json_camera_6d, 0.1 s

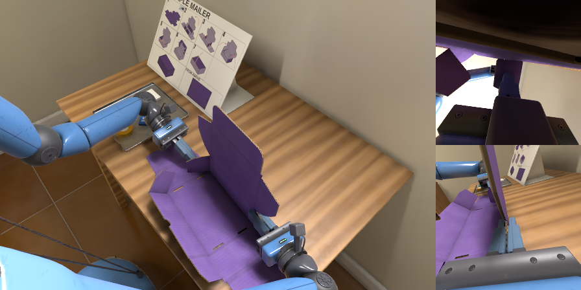R 93 174 788, -48 -53 69, 87 -37 32, 6. L -76 38 915, 66 73 -17, 72 -54 44, 0. Base. Camera 774, 0 -64 -77
{"right": {"position": [0.093, 0.174, 0.788], "rotation": [-0.087, -0.759, -0.645, 0.871, -0.372, 0.321], "gripper": 0.006}, "left": {"position": [-0.076, 0.038, 0.915], "rotation": [-0.229, 0.416, 0.880, 0.715, -0.541, 0.442], "gripper": 0.000}, "base": [0.000, 0.000, 0.000]}

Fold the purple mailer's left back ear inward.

{"right": {"position": [0.094, 0.175, 0.791], "rotation": [-0.122, -0.767, -0.631, 0.812, -0.442, 0.381], "gripper": 0.000}, "left": {"position": [-0.067, 0.054, 0.904], "rotation": [-0.207, 0.453, 0.867, 0.694, -0.557, 0.456], "gripper": 0.000}, "base": [0.000, 0.000, 0.000]}
